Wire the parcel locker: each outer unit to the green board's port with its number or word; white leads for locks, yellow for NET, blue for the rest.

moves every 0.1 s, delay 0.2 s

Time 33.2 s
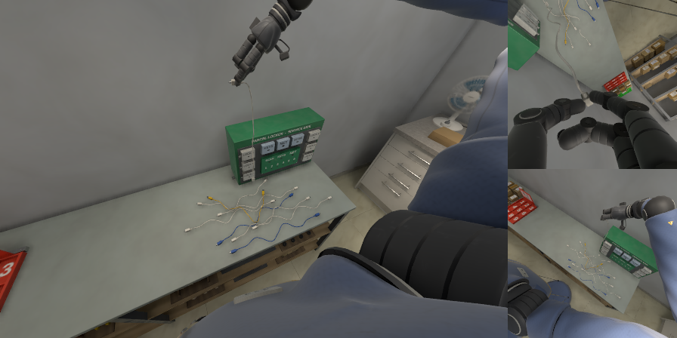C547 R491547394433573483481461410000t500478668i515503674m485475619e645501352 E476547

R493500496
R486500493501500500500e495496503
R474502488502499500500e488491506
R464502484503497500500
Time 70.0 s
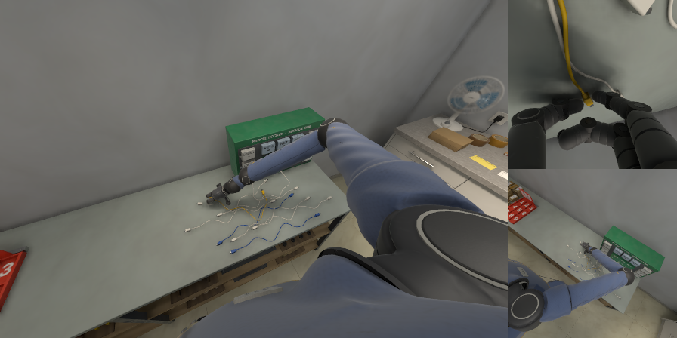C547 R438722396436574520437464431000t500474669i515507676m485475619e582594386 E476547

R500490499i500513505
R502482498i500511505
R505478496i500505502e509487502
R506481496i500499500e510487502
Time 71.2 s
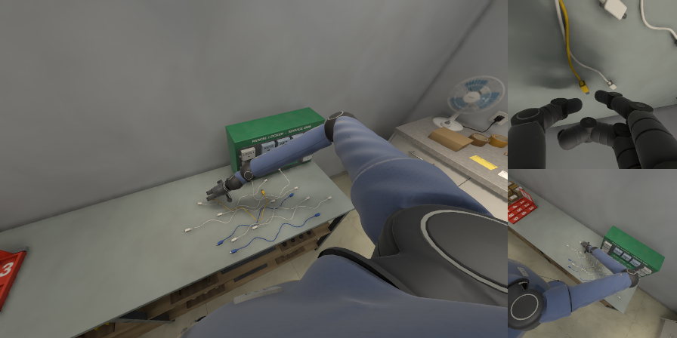C547 R440713395436574520437464431000t500472670i515513679m485475619e587588386 E476547

R495514501
R496514501
R498512499e493507499
R499508498
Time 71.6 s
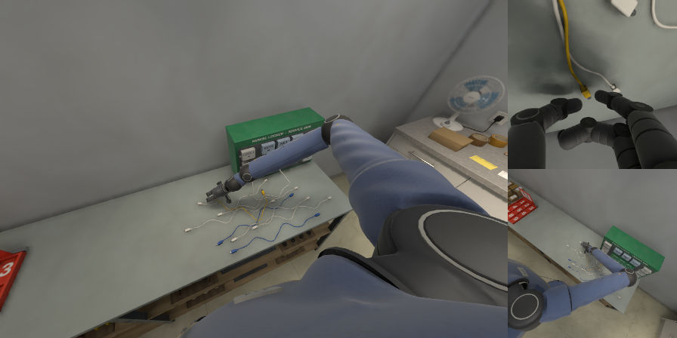C547 R439718396436574521436464432000t500472670i515513679m485475619e585592386 E476547

R500504499
R500501499
hold
Ri500499499
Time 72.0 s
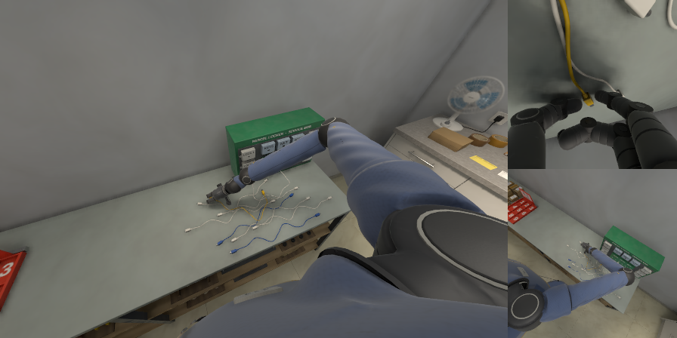C547 R438723396436574521436464432000t500472670i515513678m485475619e583594386 E476547

Ri500498499
Rt500508500i500497499
Ri500482491
hold
Rt500502500
Rt500505496
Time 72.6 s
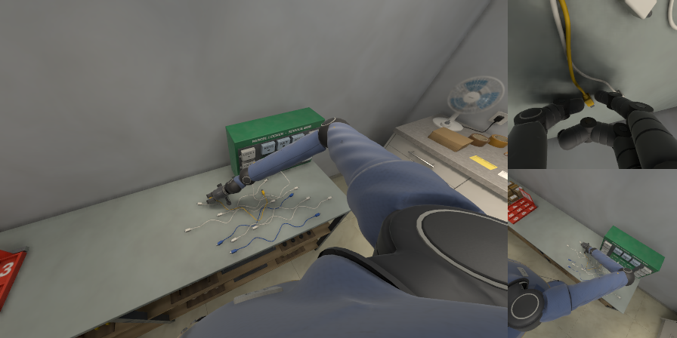C547 R438723396436574521436464432000t500478670i515506675m485475619e583594386 E476547

Rt500504496
hold
Rt500505496
Rt500507495
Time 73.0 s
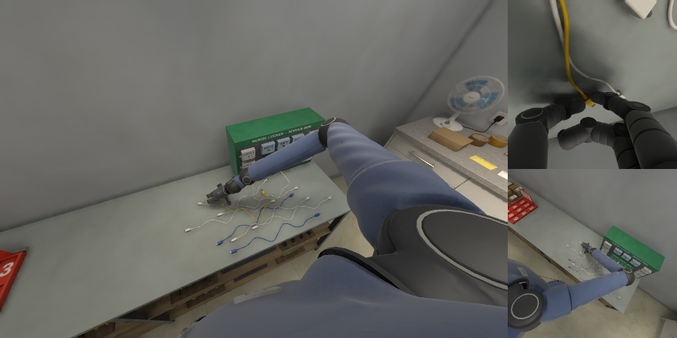C547 R438723396436574521436464432000t500477668i515504674m485475619e583594386 E476547

Rt500509495
hold
hold
R499494499
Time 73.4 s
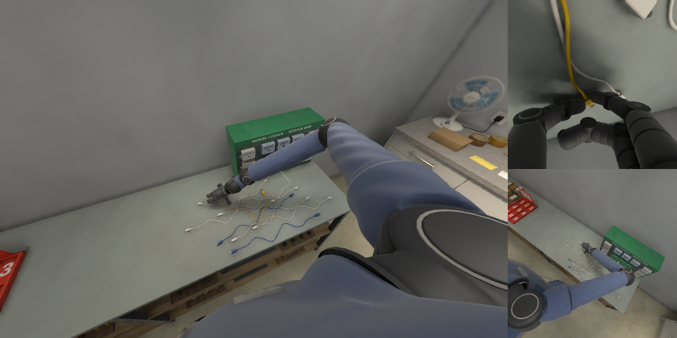C547 R438723396436574521436464432000t500478667i515504674m485475619e583594386 E476547

R498487498
R497476498
R496468498e505483504
R495459498e505476506
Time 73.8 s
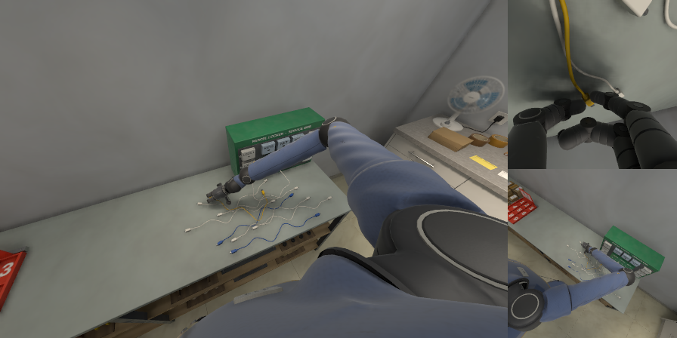C547 R438719396436574521436464432000t500478667i515505674m485475619e584592386 E476547

R494453498e505474506
R494451498e507475505
R494450498e506473505
R494450498500498501500e506470505
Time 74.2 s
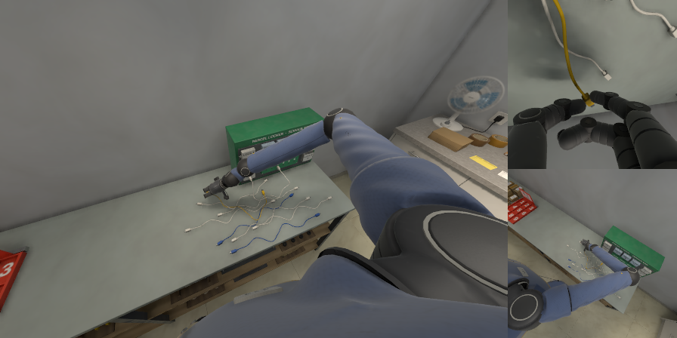C547 R437705396436574521436464432000t500478667i515505674m485475619e586584388 E476547

R494449498499497501500
R496450499499495501500
R496450500499494501500e510473501
R497450500499494501500e510471501
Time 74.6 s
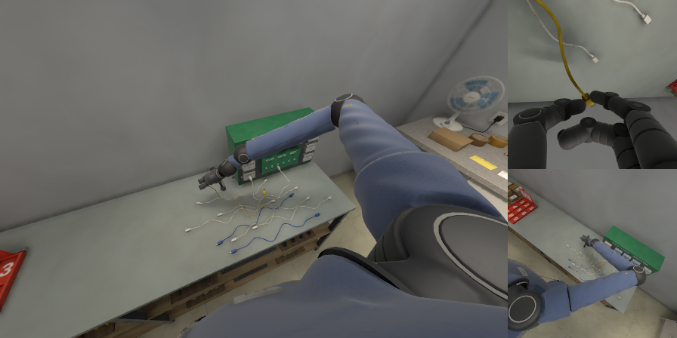C547 R434681395435573519439463430000t500478667i515505674m485475619e590569390 E476547

R496449500499494501500e509469501
R497450500500494501500e510471500
R497449500500494501500e510472499
R498450500500494500500e508473499
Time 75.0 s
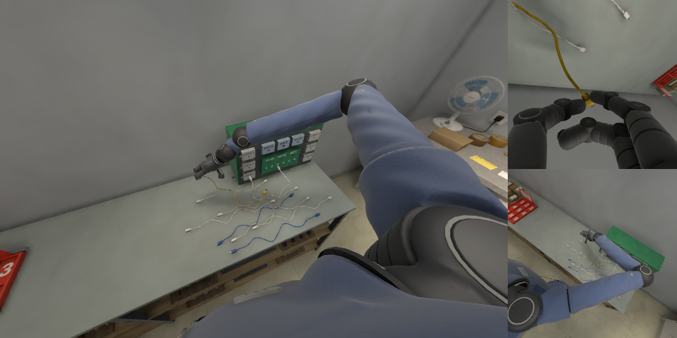C547 R433663396432572513445462426000t500478667i515505674m485475619e593560390 E476547

R498448500500494500500e507473498
R499450500500495500500e508475497
R499450501501495500500e506473497
R499450502501495500500e506472496
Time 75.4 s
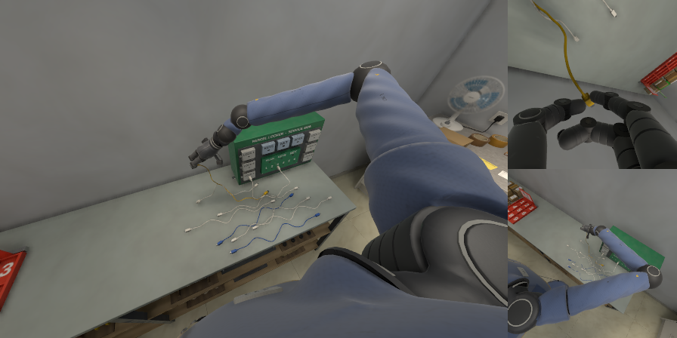C547 R433642396431572508451461422000t500478667i515505674m485475619e596547390 E476547

R500449501501496500500
R501450501500496499500
R500448501500496499500
R500450502501496499500e505473495
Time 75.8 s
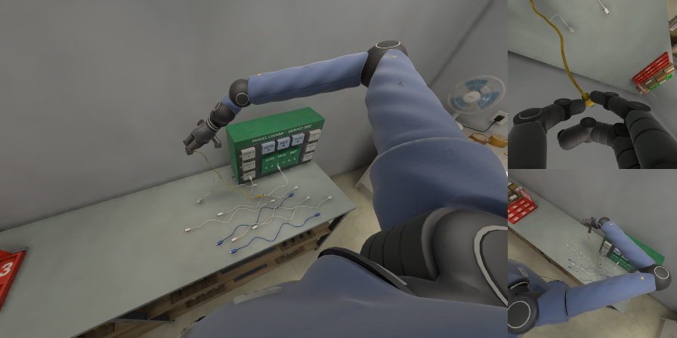C547 R433618397430571504457462418000t500478667i515505674m485475619e599532388 E476547

R501451502501497499500e503474495
R502449502501498499500e504474494
R502450501500498499500e502477494
R502450502500498499500e503476493
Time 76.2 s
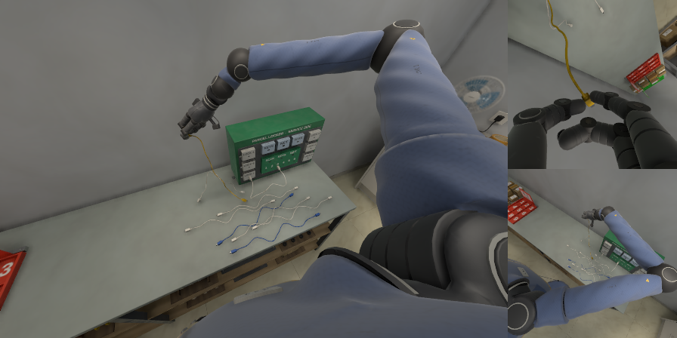C547 R434598399431572501461463416000t500478667i515505674m485475619e601522385 E476547

R502450502500498499500
R502450501
R501451501500499498500
R501456501e498479494
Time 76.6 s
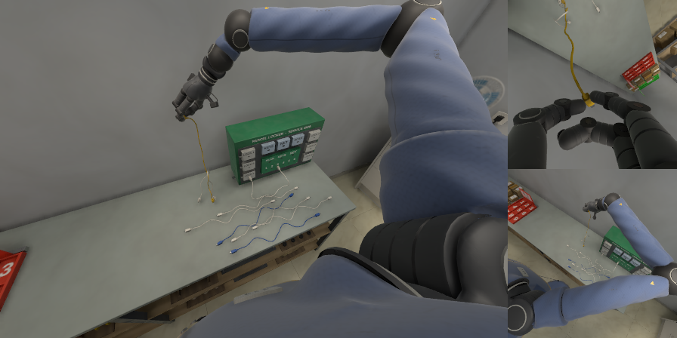C547 R435577400431573499462464415000t500478667i515505674m485475619e602511382 E476547

R500463501500499499500e499481494
R500473500
R500483499
R500491499
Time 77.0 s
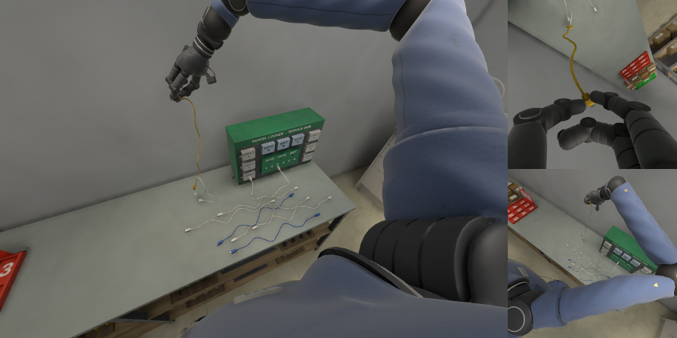C547 R436562401433574499463464414000t500478667i515505674m485475619e601504380 E476547

hold
hold
hold
hold
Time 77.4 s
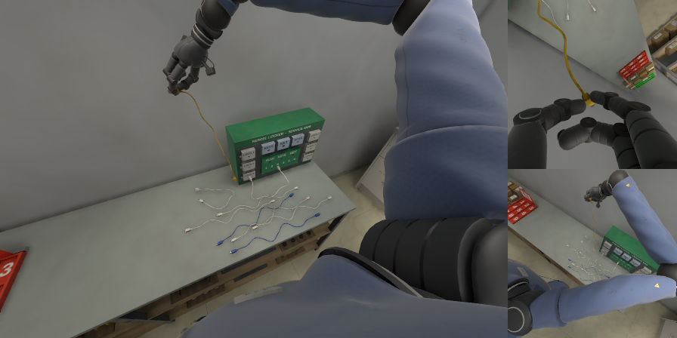C547 R436557402433574499463464414000t500478667i515505674m485475619e601502380 E476547

hold
R499499497
hold
hold
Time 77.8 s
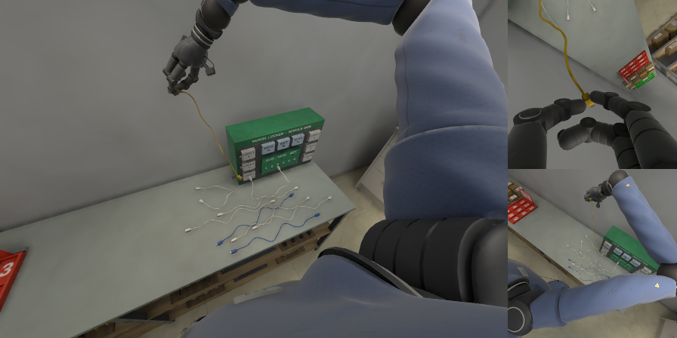C547 R436557402433574499463464414000t500478667i515505674m485475619e601502380 E476547

hold
hold
hold
hold
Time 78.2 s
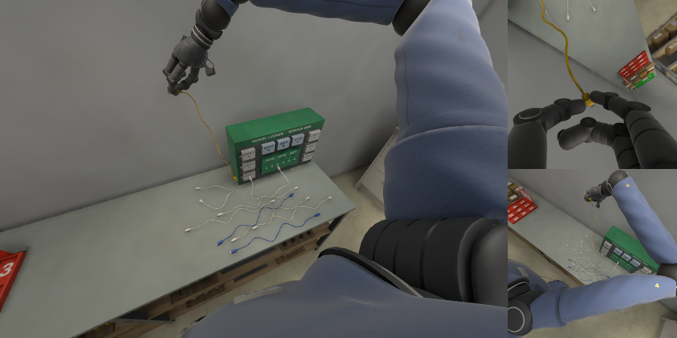C547 R436557402433574499463464414000t500478667i515505674m485475619e601502380 E476547

hold
hold
hold
hold
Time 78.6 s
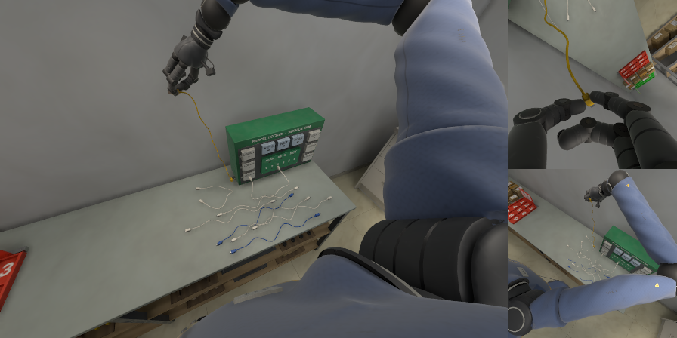C547 R436557402433574499463464414000t500478667i515505674m485475619e601502380 E476547

hold
hold
hold
hold
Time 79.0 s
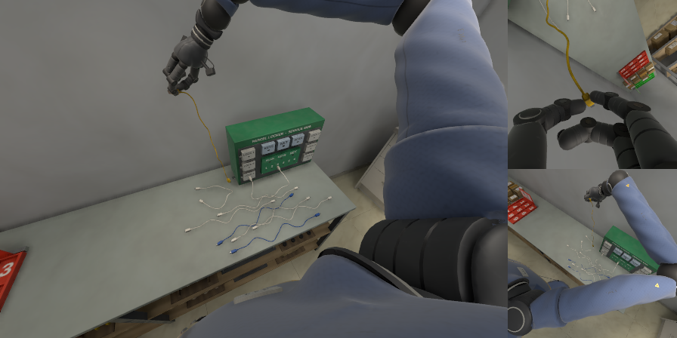C547 R436557402433574499463464414000t500478667i515505674m485475619e601502380 E476547

hold
hold
hold
hold
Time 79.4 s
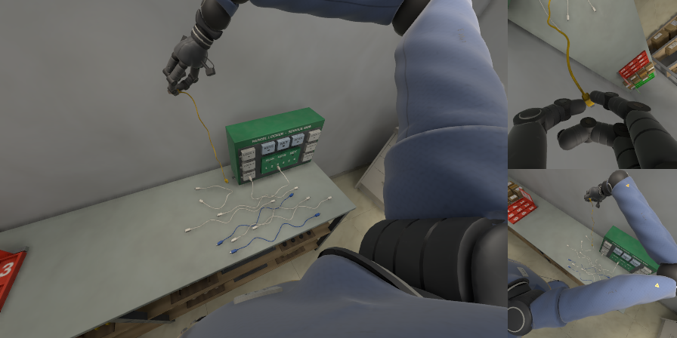C547 R436557402433574499463464414000t500478667i515505674m485475619e601502380 E476547

hold
hold
hold
hold
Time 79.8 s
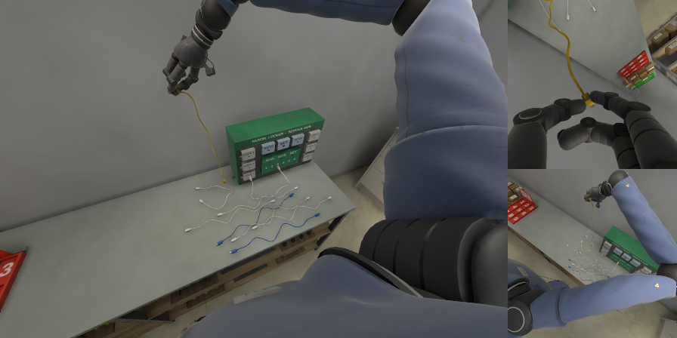C547 R436557402433574499463464414000t500478667i515505674m485475619e601502380 E476547

hold
hold
hold
hold
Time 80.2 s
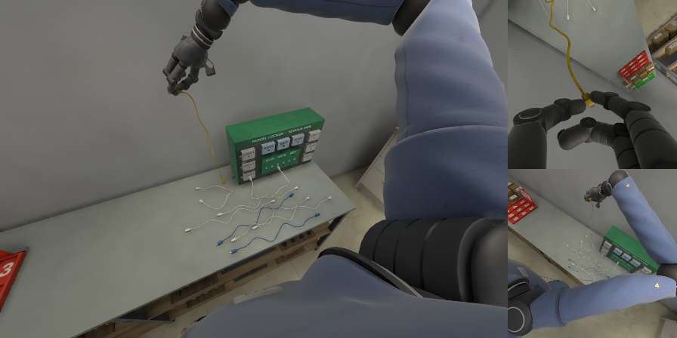C547 R436557402433574499463464414000t500478667i515505674m485475619e601502380 E476547

hold
hold
hold
hold
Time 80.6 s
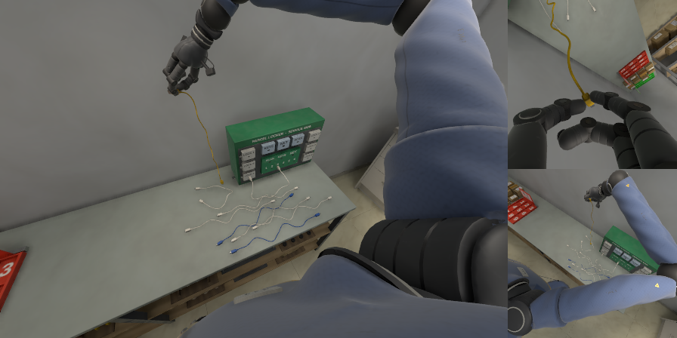C547 R436557402433574499463464414000t500478667i515505674m485475619e601502380 E476547

hold
hold
hold
hold
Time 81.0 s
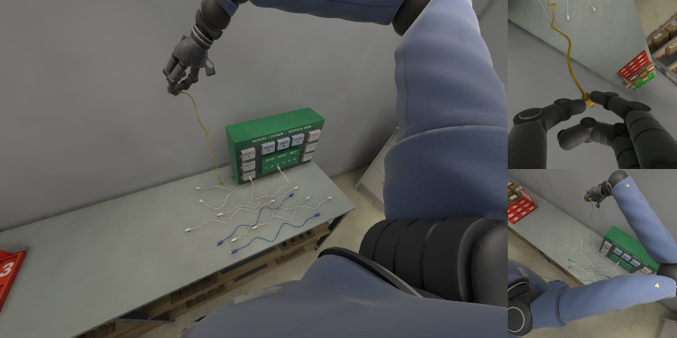C547 R436557402433574499463464414000t500478667i515505674m485475619e601502380 E476547

hold
hold
hold
hold
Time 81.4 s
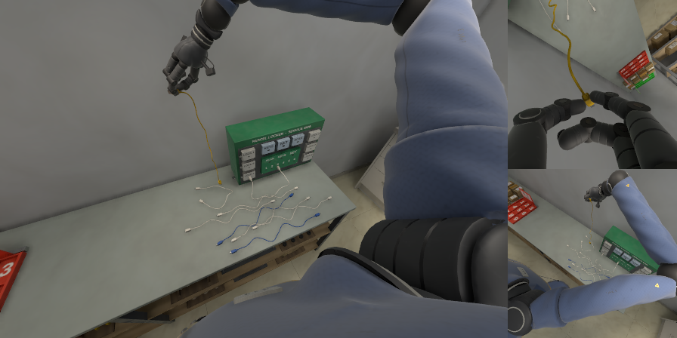C547 R436557402433574499463464414000t500478667i515505674m485475619e601502380 E476547

hold
hold
hold
hold
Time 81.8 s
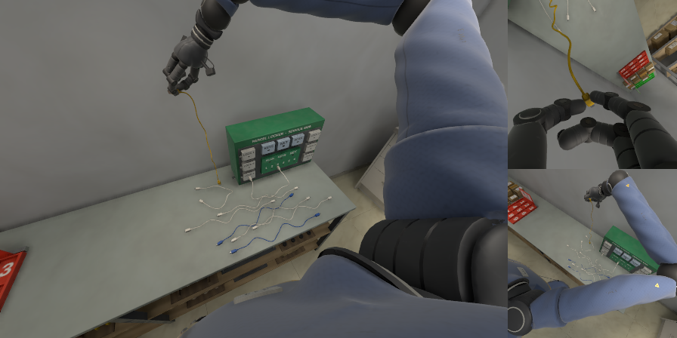C547 R436557402433574499463464414000t500478667i515505674m485475619e601502380 E476547

hold
hold
hold
hold
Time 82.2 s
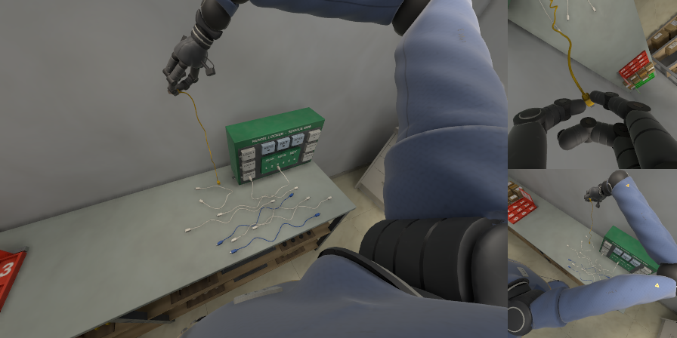C547 R436557402433574499463464414000t500478667i515505674m485475619e601502380 E476547

hold
hold
hold
hold
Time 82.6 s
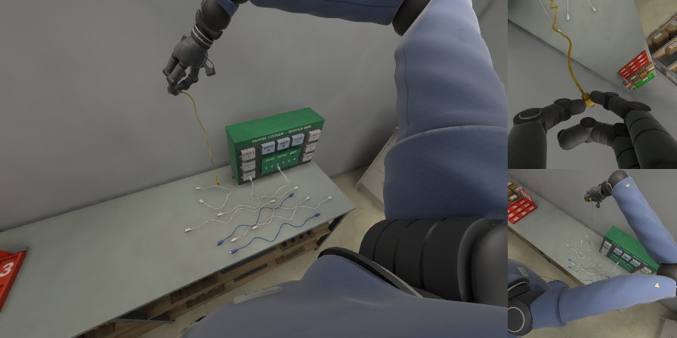C547 R436557402433574499463464414000t500478667i515505674m485475619e601502380 E476547

hold
hold
hold
hold
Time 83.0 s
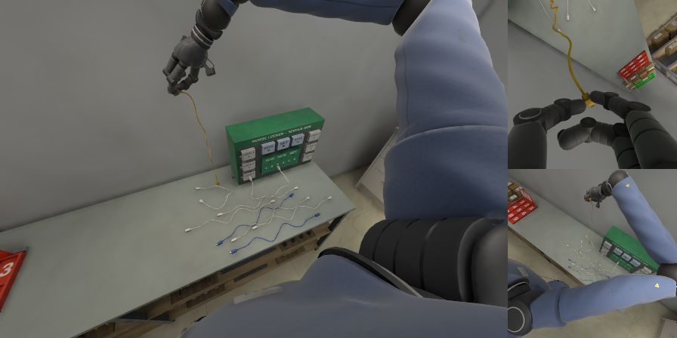C547 R436557402433574499463464414000t500478667i515505674m485475619e601502380 E476547

hold
hold
hold
hold
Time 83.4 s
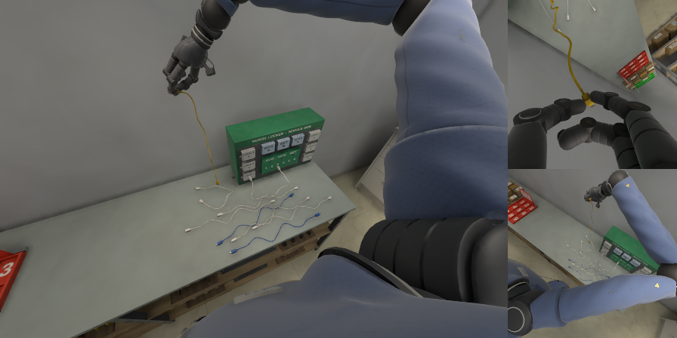C547 R436557402433574499463464414000t500478667i515505674m485475619e601502380 E476547

hold
R494499496500499499500
R487501493501498499500
R476503489502496499500
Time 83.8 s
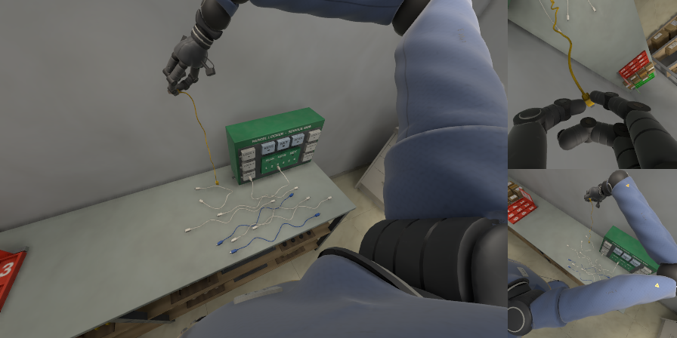C547 R435557401433574498463464414000t500478667i515505674m485475619e599502380 E476547

R467506485503493499500e472498508
R460510482504491498500e463496509
R457515479505489498500e458497509
R458520476505488498500e457499508
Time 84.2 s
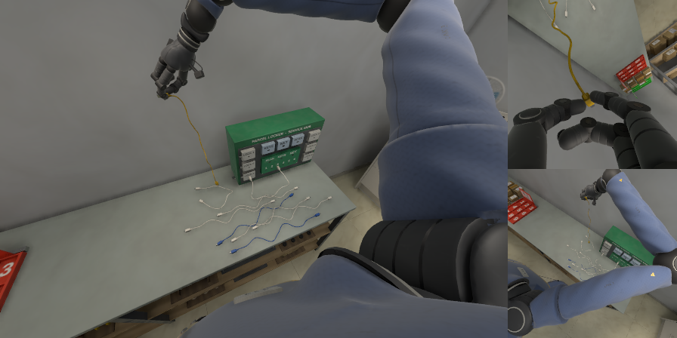C547 R425560397434575495469467411000t500478667i515505674m485475619e591501382 E476547

R461525476505487498500
R465529476504487498500
R469532475503487497500
R473536475503487497500e462510506
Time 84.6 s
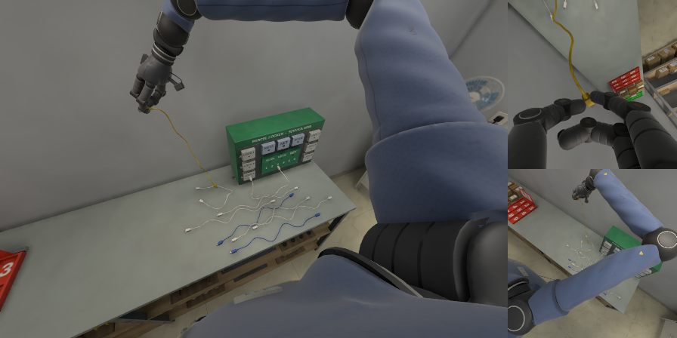C547 R407571387439578488487475404000t500478667i515505674m485475619e569500386 E476547

R476539475502488498500e465512505
R479541475501488498500
R481542475501488498500
R483543475501488498500
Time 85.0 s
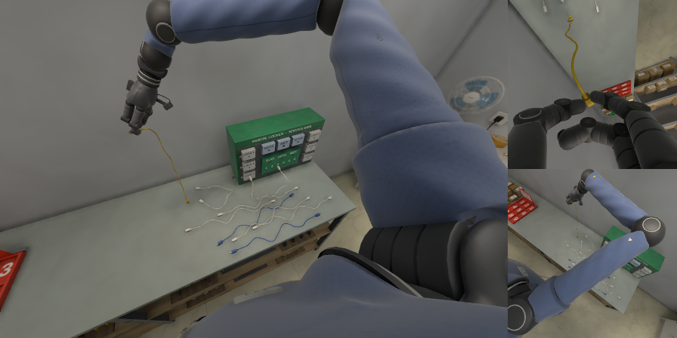C547 R398586378444581480502478402000t500478667i515505674m485475619e557503388 E476547

R484543475500488498500e467518503
R484542475500488498500
R483542473499489499500
R483542472499489499500
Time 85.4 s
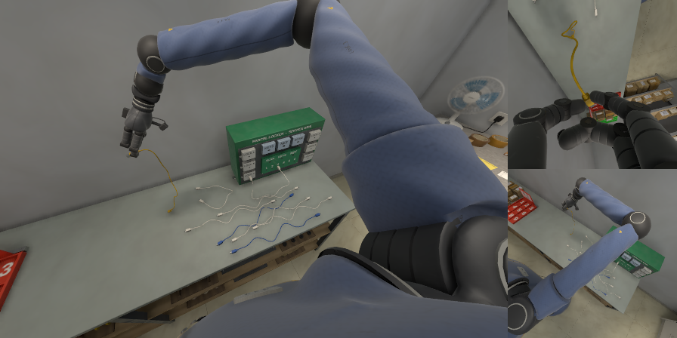C547 R391605368452583471519478404000t500478667i515505674m485475619e543510389 E476547

R483542473499489499500
R483540472498489500500e466524498
R483541471498490500500e466526497
R482540471497490500500e466528496
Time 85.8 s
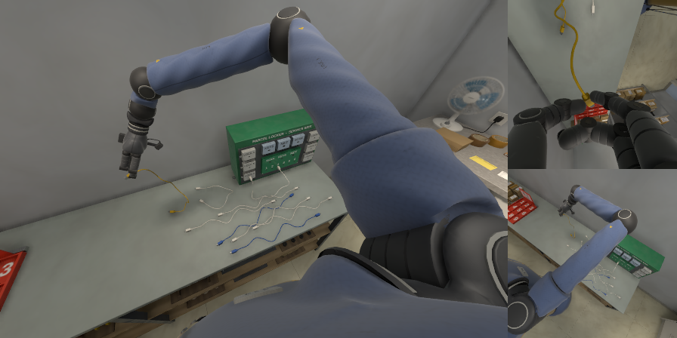C547 R384623357458583462535476409000t500478667i515505674m485475619e529520390 E476547

R481540471497491500500e466529495
R482540470496491501500e466531493
R482539469496491501500
R482539469496492501500
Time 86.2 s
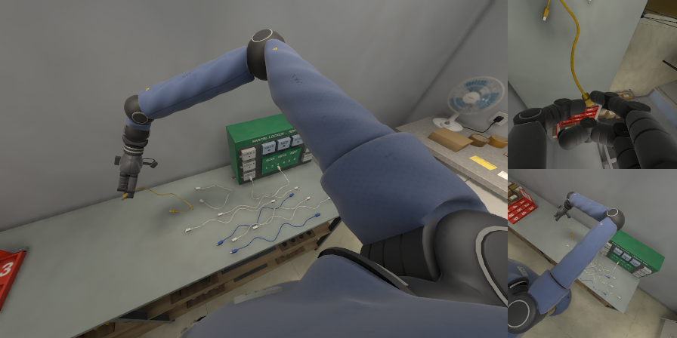C547 R376643343465580451549471418000t500478667i515505674m485475619e511533387 E476547

R481538469496493501500
R481538469496495501500
R481538469496496501500
R481538468497497501500
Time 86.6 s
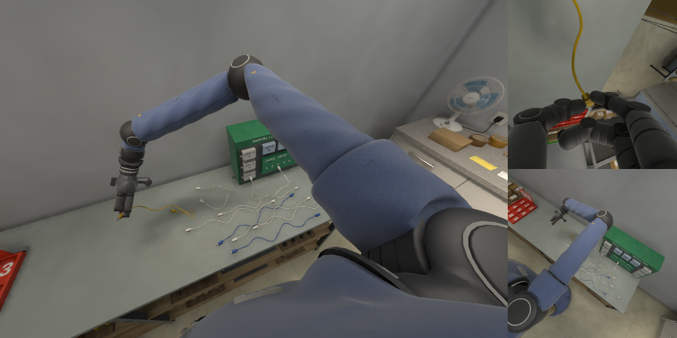C547 R368659331470576442558466426000t500478667i515505674m485475619e498547383 E476547

R481538467
R481538467e472530483
R482537468500500500500e472528481
R482537468
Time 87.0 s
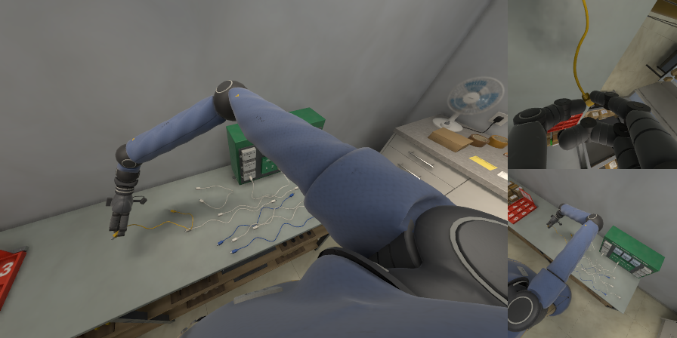C547 R361676317472574439560464429000t500478667i515505674m485475619e486561376 E476547

R481537467
R481537467
R482537467
R482537467
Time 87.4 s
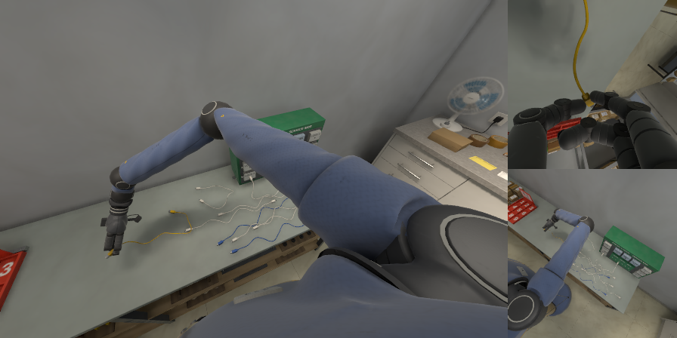C547 R354690306473574438561463429000t500478667i515505674m485475619e478570370 E476547

R482536466
R482535466
R483535467
R484531470
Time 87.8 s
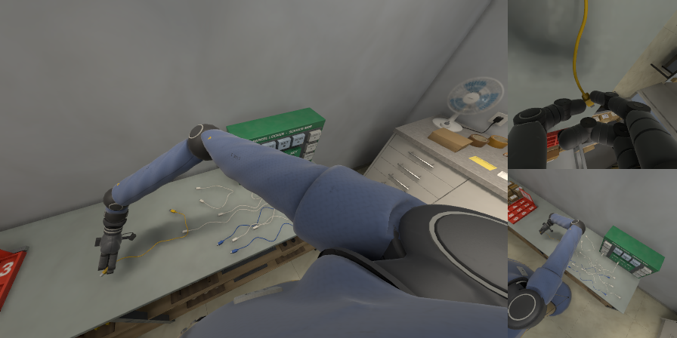C547 R346706292473574438561463429000t500478667i515505674m485475619e468584358 E476547

R487525474
R491518482e490520479
R495512488e496517486
R498504494e499510493
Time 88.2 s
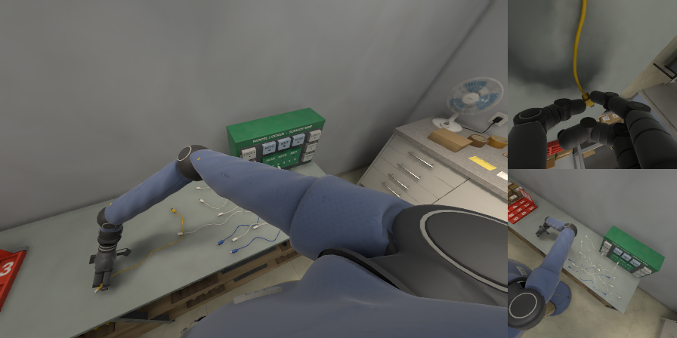C546 R340719281473574438561463429000t500478667i515505674m485475619e460595346 E476547

hold
R501498500
hold
hold
